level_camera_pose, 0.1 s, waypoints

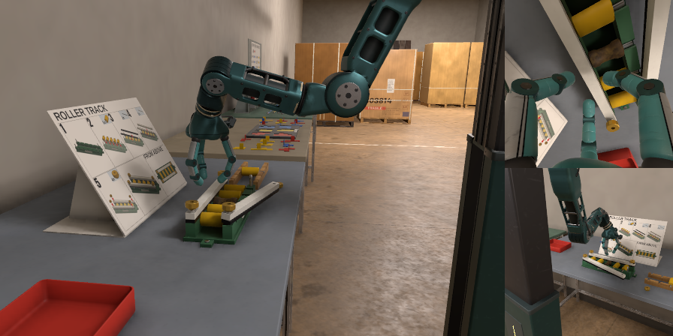R -103 246 940, -1 100 -1, 45 0 -89, 43, tips 0 -30 152, 26 15 152, -26 15 152. Base. Camera 349, 0 23 97, 100 0 0
R474562485499600499545500411043t500500500i500500500m500500500 B500500500

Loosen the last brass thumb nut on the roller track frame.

R475562492500600500522500403043
